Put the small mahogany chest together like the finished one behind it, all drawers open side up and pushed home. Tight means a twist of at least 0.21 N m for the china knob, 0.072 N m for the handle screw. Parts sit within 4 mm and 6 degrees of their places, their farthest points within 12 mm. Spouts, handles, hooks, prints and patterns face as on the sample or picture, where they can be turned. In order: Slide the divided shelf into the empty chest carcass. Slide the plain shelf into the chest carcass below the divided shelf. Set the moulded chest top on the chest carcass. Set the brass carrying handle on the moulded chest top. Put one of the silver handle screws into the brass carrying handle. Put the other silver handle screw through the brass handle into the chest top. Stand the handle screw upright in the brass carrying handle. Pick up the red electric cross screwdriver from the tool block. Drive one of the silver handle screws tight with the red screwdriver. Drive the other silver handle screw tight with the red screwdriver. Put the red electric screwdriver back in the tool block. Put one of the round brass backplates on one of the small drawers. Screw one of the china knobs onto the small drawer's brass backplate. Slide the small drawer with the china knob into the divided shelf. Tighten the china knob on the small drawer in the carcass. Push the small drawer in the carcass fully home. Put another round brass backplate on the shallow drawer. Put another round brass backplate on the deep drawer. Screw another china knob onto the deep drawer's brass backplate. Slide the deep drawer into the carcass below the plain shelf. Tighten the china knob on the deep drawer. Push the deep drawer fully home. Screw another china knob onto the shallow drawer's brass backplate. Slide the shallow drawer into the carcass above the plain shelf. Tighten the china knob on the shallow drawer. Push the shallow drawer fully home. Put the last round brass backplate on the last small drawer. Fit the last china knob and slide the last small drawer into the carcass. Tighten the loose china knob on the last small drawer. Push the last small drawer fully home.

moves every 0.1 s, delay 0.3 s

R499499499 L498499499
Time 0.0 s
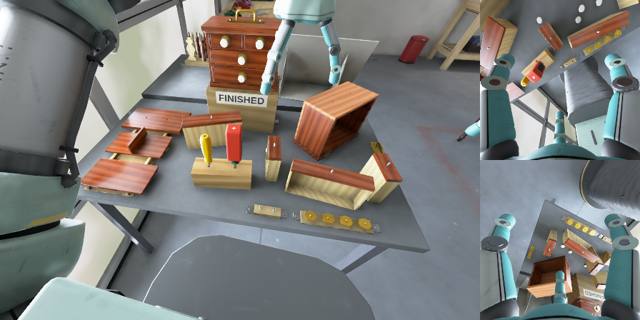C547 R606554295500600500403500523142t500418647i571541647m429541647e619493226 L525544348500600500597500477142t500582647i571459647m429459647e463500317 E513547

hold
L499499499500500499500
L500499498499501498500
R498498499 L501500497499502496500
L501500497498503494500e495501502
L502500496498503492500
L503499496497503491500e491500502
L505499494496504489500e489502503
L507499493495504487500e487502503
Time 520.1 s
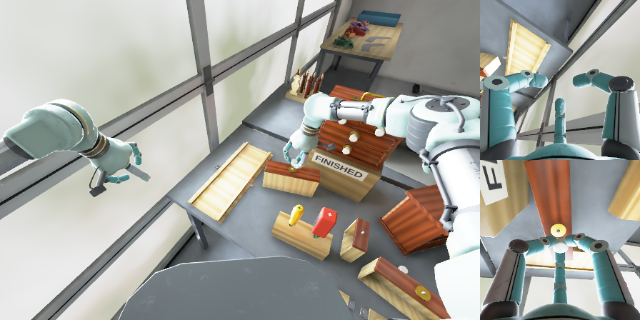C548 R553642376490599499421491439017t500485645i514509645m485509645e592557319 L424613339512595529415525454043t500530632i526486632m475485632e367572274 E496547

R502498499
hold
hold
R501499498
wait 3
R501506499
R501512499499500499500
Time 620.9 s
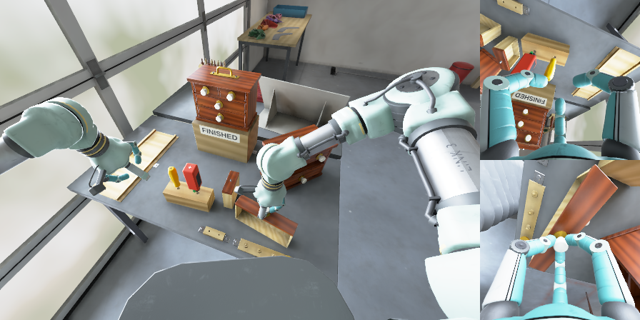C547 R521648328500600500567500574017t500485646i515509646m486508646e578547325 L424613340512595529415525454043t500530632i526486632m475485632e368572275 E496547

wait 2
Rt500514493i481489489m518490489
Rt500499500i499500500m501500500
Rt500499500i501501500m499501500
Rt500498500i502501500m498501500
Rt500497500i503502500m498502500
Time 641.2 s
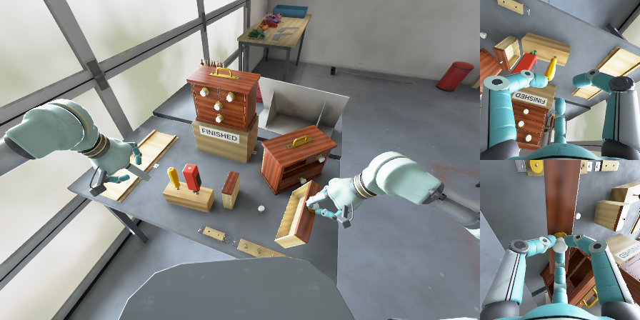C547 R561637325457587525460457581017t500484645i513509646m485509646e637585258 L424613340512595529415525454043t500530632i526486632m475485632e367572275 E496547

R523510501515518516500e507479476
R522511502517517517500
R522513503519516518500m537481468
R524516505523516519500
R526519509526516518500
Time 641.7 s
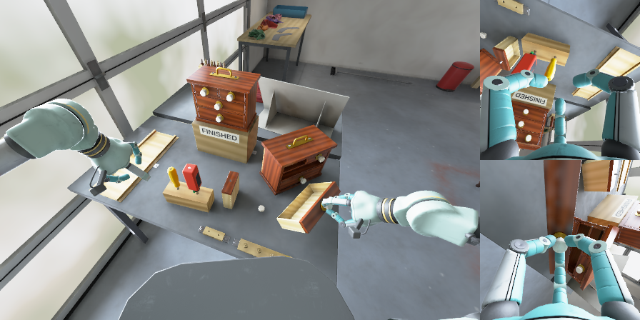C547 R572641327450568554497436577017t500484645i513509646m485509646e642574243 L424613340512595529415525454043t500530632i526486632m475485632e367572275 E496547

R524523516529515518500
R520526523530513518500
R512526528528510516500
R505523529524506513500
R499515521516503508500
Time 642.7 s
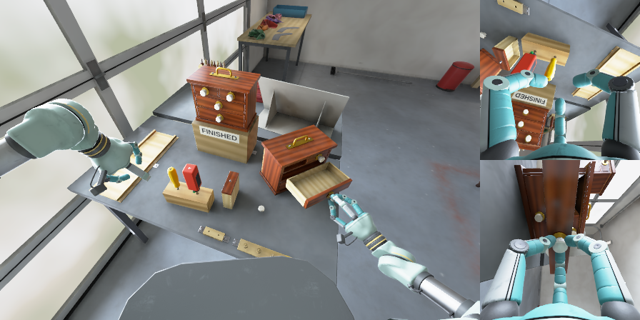C547 R585655342456501590545414523017t500484645i513509646m485509646e624613233 L424613340512595529415525454043t500530632i526486632m475485632e367572275 E496547

hold
R499498500
R499498500501500500500
hold
hold
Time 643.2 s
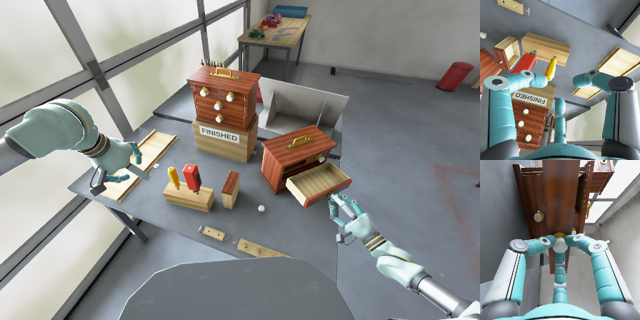C547 R585655342457501590546414523017t500484645i513509646m485509646e623613233 L424613340512595529415525454043t500530632i526486632m475485632e367572275 E496547

R498502499504500500500
R496505501508501500500
R493506505508501500500
R493503509t500526484i464480468m538481468
R493499512
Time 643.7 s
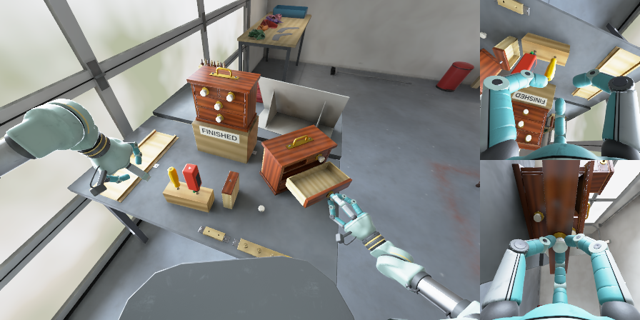C547 R584656343457497590545413519017t500484645i513509646m485509646e622615234 L424613340512595529415525454043t500530632i526486632m475485632e367572275 E496547

R493499511
R494498510
R495498508
R496497507
R497498506
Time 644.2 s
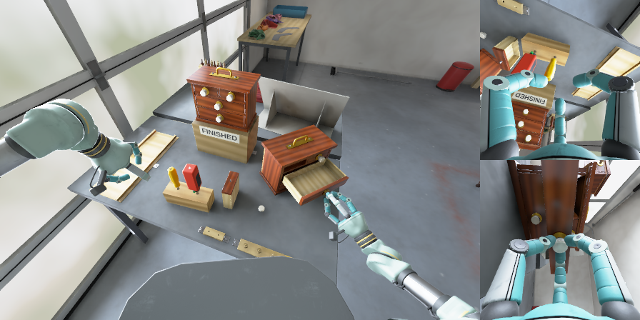C547 R582657347458494590546412515017t500484645i514508646m485509646e618619238 L424613340512595529415525454043t500530632i526486632m475485632e367572275 E496547

R498498504
hold
hold
hold
hold
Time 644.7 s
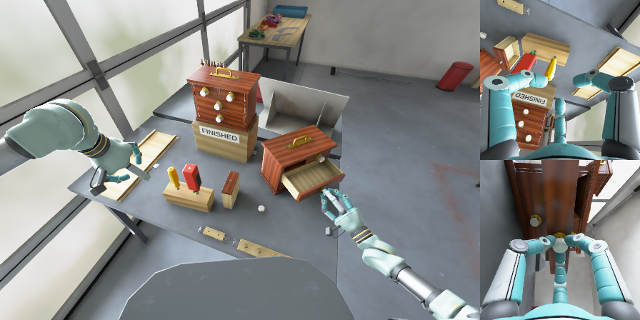C547 R580657350458494590546412515017t500484645i513508646m485509646e617620240 L424613340512595529415525454043t500530632i526486632m475485632e367572275 E496547

hold
R499498499
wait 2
R495497508
R490497517
R486498525
R486498528
R486498528
R486498528
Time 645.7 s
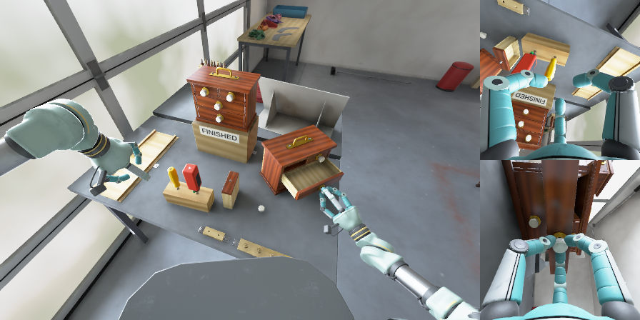C547 R578657353458494590546412515017t500484645i513508646m485509646e615622243 L424613340512595529415525454043t500530632i526486632m475485632e367572275 E496547

R486498527
R487498525
R491498517
R495497509
R498498502
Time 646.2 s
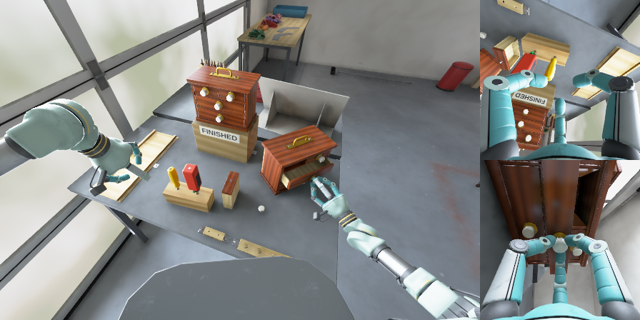C547 R573657365458494590546412515017t500484645i513508646m485509646e610625253 L424613340512595529415525454043t500530632i526486632m475485632e367572275 E496547

hold
hold
R500498499492499519500
R500498499483497538500
R500498499476496553500
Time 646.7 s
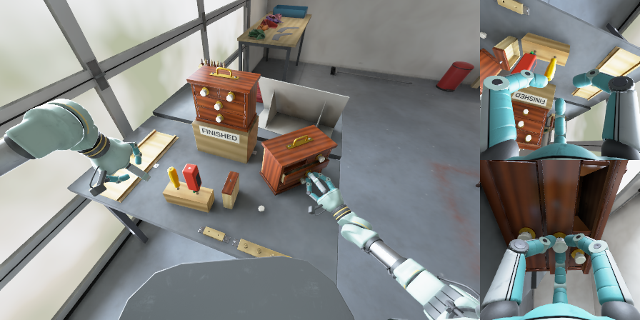C547 R571657369458494590546412515017t500484645i513508646m485509646e609625256 L424613340512595529415525454043t500530632i526486632m475485632e367572275 E496547

R501498499474496557500
R501498499473496558500
R500498499473495559500t500525485i462482468
R500497499473495559500
R500498499473495558500
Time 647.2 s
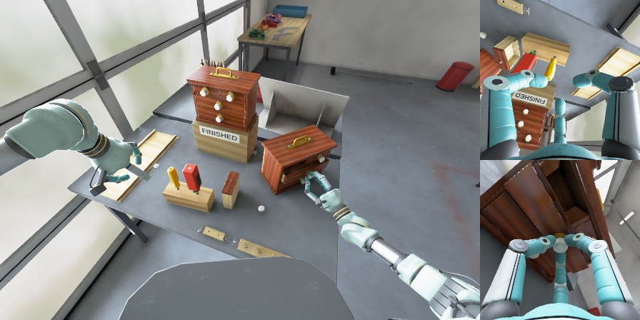C547 R571657369458494590586467538017t500484645i514508646m486510646e612621259 L424613340512595529415525454043t500530632i526486632m475485632e367572275 E496547

R500498499473496558500
R500498499473496558500
R500497499473496559500
R500498499474495555500
R500497499482497540500
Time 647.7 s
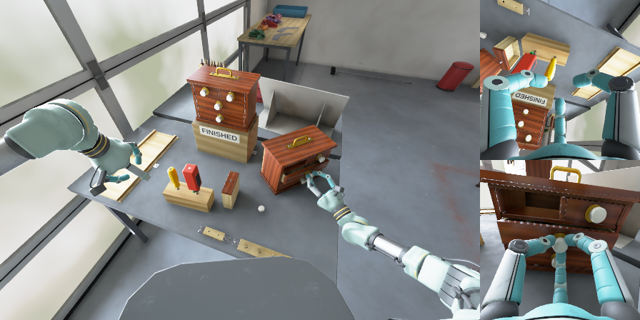C547 R571657369458493590573556538017t500484645i514508646m486510646e615616264 L424613340512595529415525454043t500530632i526486632m475485632e367572275 E496547

hold
hold
hold
Ri462483468m536479469
hold
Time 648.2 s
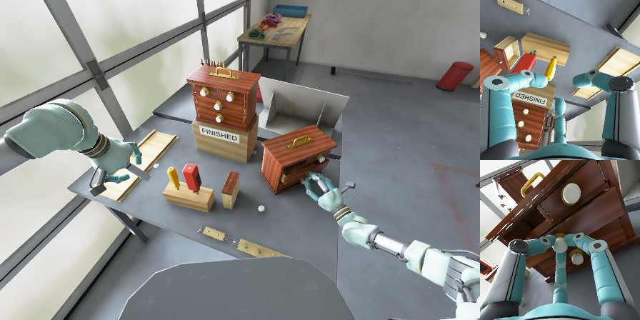C547 R571657369458494591533592522017t500484645i514508646m486510646e617613267 L424613340512595529415525454043t500530632i526486632m475485632e367572275 E496547

R499499499500500500500t500513493i478491487m521488487
Rt500501500i500499500m501500500
Rt500499500i501501500m499501500
R500498499t500498500i502501500m498501500
Rt500497499i502501499m498501499
Rt500496499m498501499
Rt500498500i502501500
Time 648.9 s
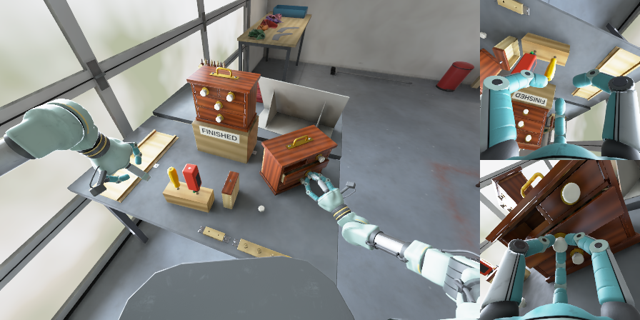C547 R571657369458494591533592521022t500482646i517509647m483512646e617613267 L424613340512595529415525454043t500530632i526486632m475485632e367572275 E496547

hold
R500498499498499500500i502501500
R500498498496499498500t500498501i502502500m499500501
R500497498499499487500m498499501
R500498498510500469500t500498501
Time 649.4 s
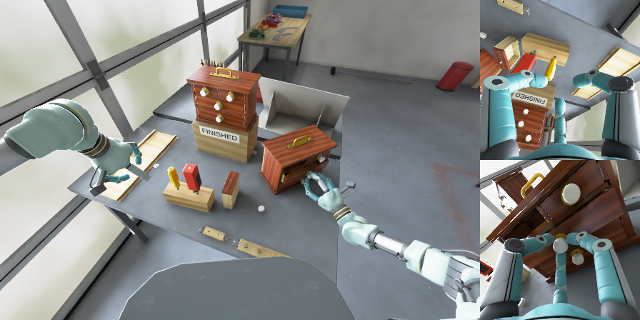C547 R571657369458494590533592521027t500479646i519510646m482513645e617613267 L424613340512595529415525454043t500530632i526486632m475485632e367572275 E496547

R500498498520500453500
R499499498527500444500t500499500
R499499499529500441500
R500499499529500440500
R500499499529501440500
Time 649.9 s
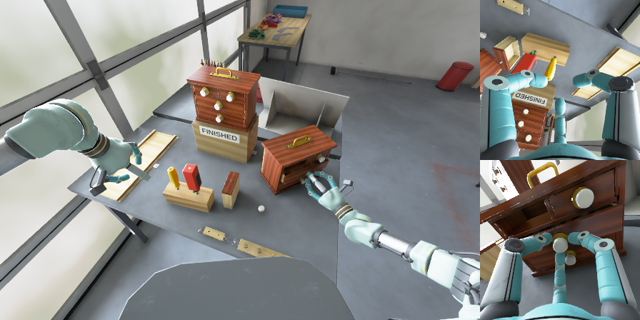C547 R571657369456499590573558536031t500477647i521512646m480512646e618613264 L424613340512595529415525454043t500530632i526486632m475485632e367572275 E496547

R500498499529501440500
R500498499529500441500
R500498499529500441500
R500499499529500441500
R500499498529501440500
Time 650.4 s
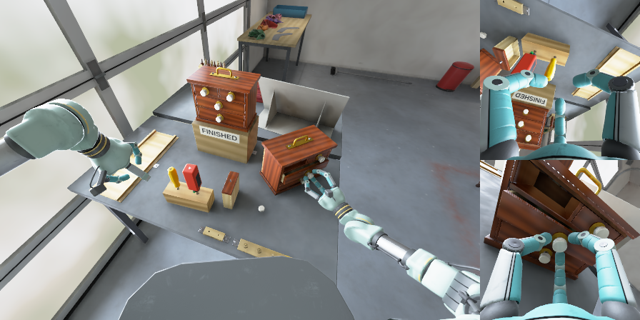C547 R571657369456500590585466541031t500476646i521512646m480512646e615618259 L424613340512595529415525454043t500530632i526486632m475485632e367572275 E496547

R500498499529501440500
R500498499529500440500
R500499499524500451500
R500499499515500469500
hold
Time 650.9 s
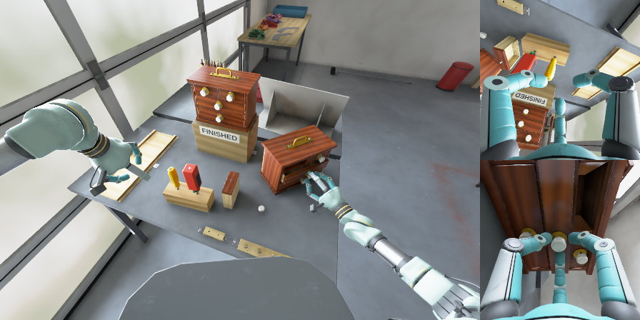C547 R571657369457500590531406515031t500476646i521512646m480512646e611624255 L424613340512595529415525454043t500530632i526486632m475485632e367572275 E496547

hold
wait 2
R500499499t500505500i494496500m504498500
R500500500i492495500
Rt500505500i496498500m504498500
Rt500501500i496498500m504497500
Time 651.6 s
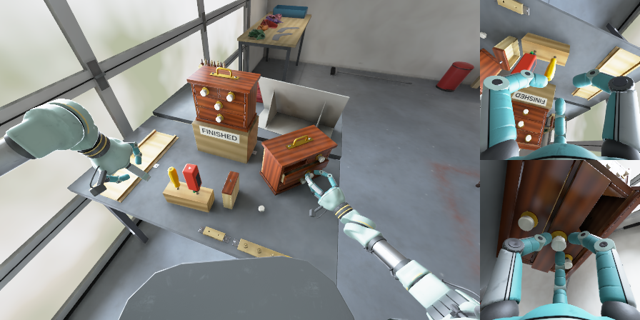C547 R571657369457500590504400502031t500476646i520512646m480512646e609625254 L424613340512595529415525454043t500530632i526486632m475485632e367572275 E496547

Rt500499500i501500500m504497500
Rt500504499i495497498m504497498
Rt500511495i487492493m512493493
R500499499499500503500t500513494i484491491m515491491
R500499499491500519500
R500499498482500538500t500512495
R500499497474500553500i485491491
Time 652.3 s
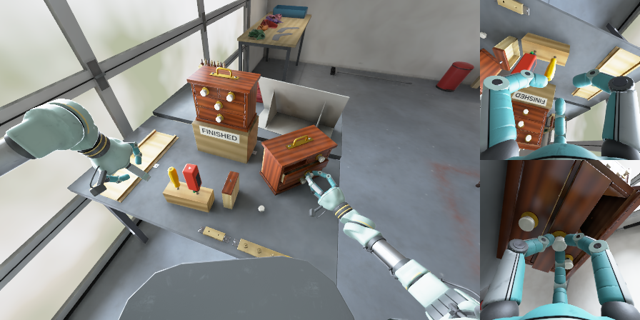C547 R571657369457500590506400503018t500482646i514508646m485509646e609625254 L424613340512595529415525454043t500530632i526486632m475485632e367572275 E496547

R500499497472500559500t500512494i484491491m515491491
R501498498471499560500t500513494
R500498498471499560500t500514493i482490489m517489489
R500498499471499559500i481489488
R500498499471500559500t500516492i479488487m519488488
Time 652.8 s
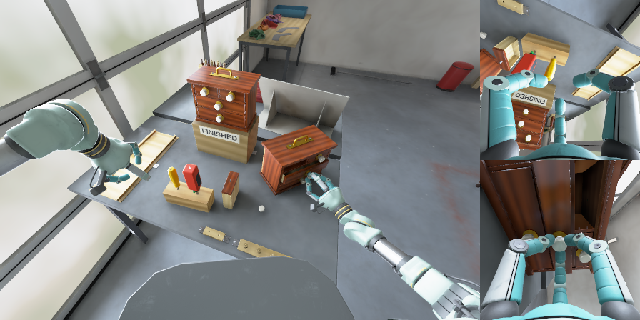C547 R571657369457499590566431531018t500482646i514508646m486509646e613621257 L424613340512595529415525454043t500530632i526486632m475485632e367572275 E496547

R500498499471500560500
R500498499471500560500
R500498499471500560500
R500498499471500560500
R500498499471500560500
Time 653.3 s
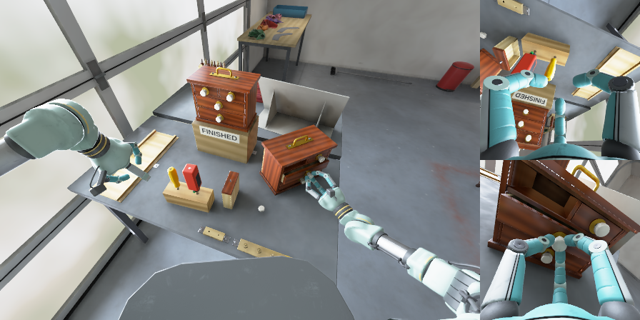C547 R571657369457500590588521542018t500482646i514508646m486509646e617616262 L424613340512595529415525454043t500530632i526486632m475485632e367572275 E496547

R499498499473500557500
R500498499481500540500
R500498499490500522500
hold
hold
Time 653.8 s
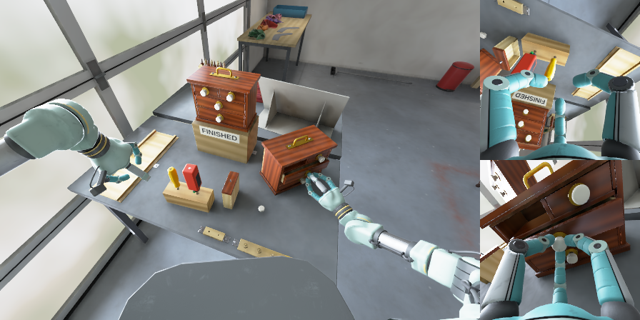C547 R572657369457500590537591518017t500482646i514508646m486509646e619611266 L424613340512595529415525454043t500530632i526486632m475485632e367572275 E496547

R499498499
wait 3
Rt500512494i484491491m514491492
Rt500504498i494497497m505497497
Rt500499500i501500500m499500500
Rt500498500i502501500m499501500
Rt500497500i503501500m498501500
Rt500496500i503501500m497501500
Rt500498500
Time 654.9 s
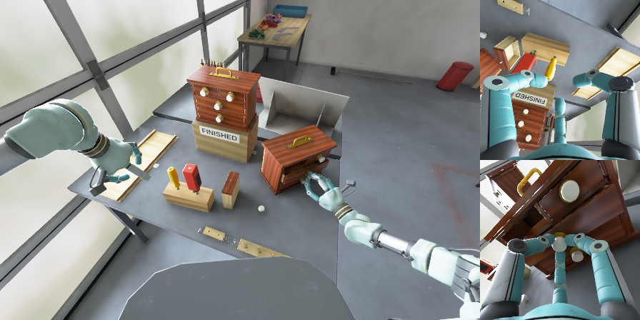C547 R571657369457500590534593517022t500480646i516510646m483510646e619611267 L424613340512595529415525454043t500530632i526486632m475485632e367572275 E496547

Rt500499500
Rt500499500i502502500m499501500
Ri502501500m499501500
R500499499501500497500i502501500m499501500
R500499499509501481500t500499500
R500499499518501462500m499500500
R500499499525501447500
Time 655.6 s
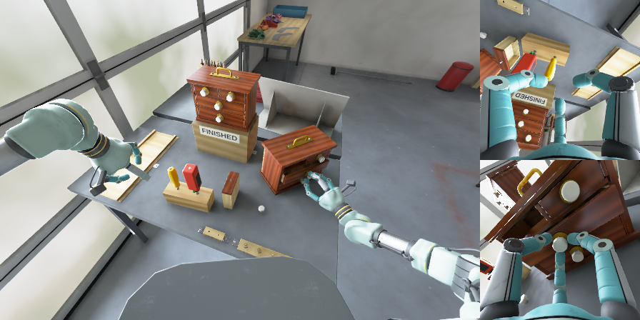C547 R571657369457500590535592517030t500477646i520512646m480512646e619611267 L424613340512595529415525454043t500530632i526486632m475485632e367572275 E496547

R500499499528500441500
R500498499529500440500
R500499499529500440500
R500499498529500440500
R500499499528501439500
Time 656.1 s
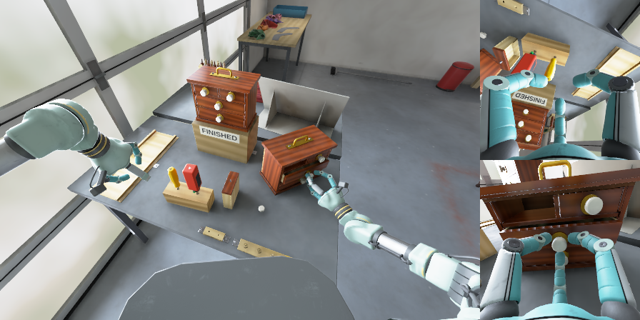C547 R571657369457499590585532541031t500476646i520512646m479512646e617615263 L424613340512595529415525454043t500530632i526486632m475485632e367572275 E496547

R500498499528501440500
R500498499529500440500
R500498499529500440500
R500499499529500440500
R500499499528501440500
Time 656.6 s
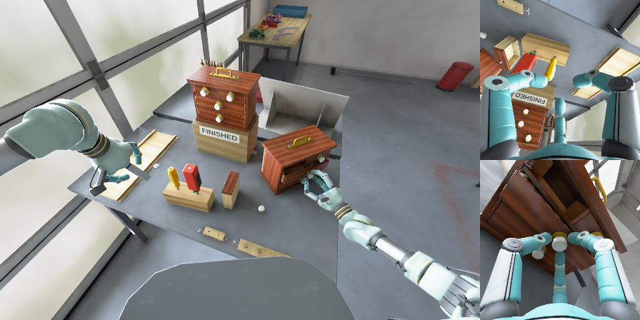C547 R571657369458500591578449536031t500476646i520512646m479512646e614620258 L424613340512595529415525454043t500530632i526486632m475485632e367572275 E496547

R500499499527500443500
R500498498519500459500
R500498499511500478500
hold
R500499499
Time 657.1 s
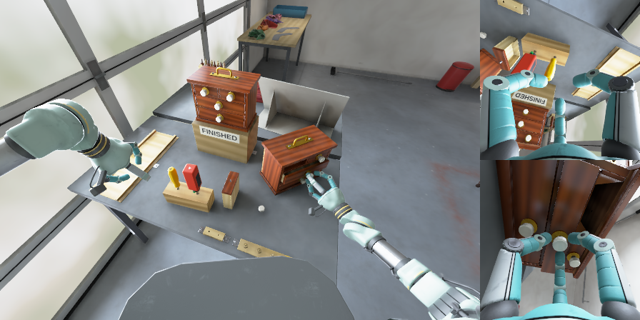C547 R572657369457500590511401505031t500476646i520512646m479512646e610625254 L424613340512595529415525454043t500530632i526486632m475485632e367572275 E496547

hold
hold
Rt500508500i496498500m504498500
R500498499t500510500
Rt500504500i496498500m504498500
Rt500499500i496497500m504498500
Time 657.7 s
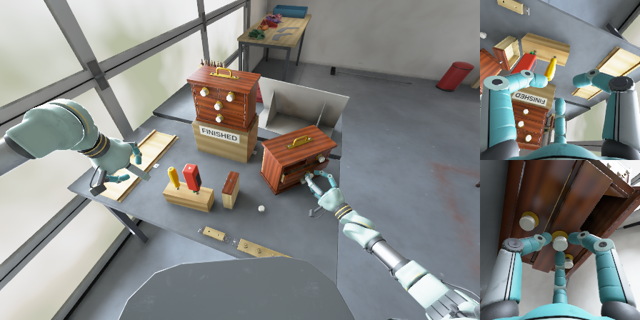C547 R572657369457499590505400502029t500478646i520511646m480511647e609625254 L424613340512595529415525454043t500530632i526486632m475485632e367572275 E496547

Ri500499500m504498500
Rt500502499i499499499m501500499
Rt500513494i486493492m513493492
Rt500522489i475487484m523487485
Rt500525486i471484479m527484480
Ri472484480
Rt500523487
Rm526484481
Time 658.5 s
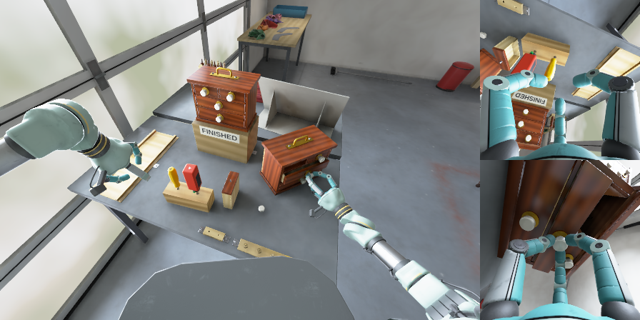C547 R572657369457500590505400502017t500484646i515509645m486508645e609625254 L424613340512595529415525454043t500530632i526486632m475485632e367572275 E496547

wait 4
R500498498495500511500
R500498498486500530500
R499498499477500548500
R500498499473500558500
R500498499471500560500
R500498499471500561500
R500498499471500561500
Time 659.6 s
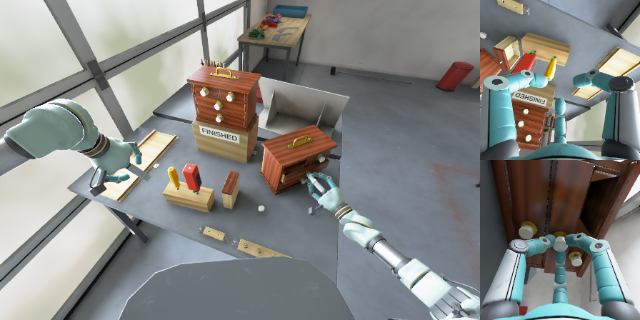C547 R571657369457500591554419525017t500484646i515509645m486508645e611623255 L424613340512595529415525454043t500530632i526486632m475485632e367572275 E496547

R500498499471500562500
R500498499471500561500
R500498499471500561500t500522487m524482481
R500498499471500561500
R500499499471500562500t500525485i467486477m525479479
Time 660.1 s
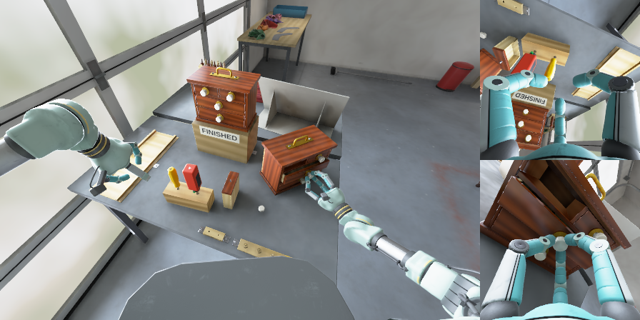C547 R571657369458500591590504542017t500484646i516507646m488510645e616617260 L424613340512595529415525454043t500530632i526486632m475485632e367572275 E496547

R500498499471500562500t500528482i463485472m527477475
R500498499471500562500t500531479i459485467m528475472
R500498500476500551500t500530480i458487469m525473474
R501498500485500533500t501529481i456490469m521472476
Rt501528482i456493469m520468475
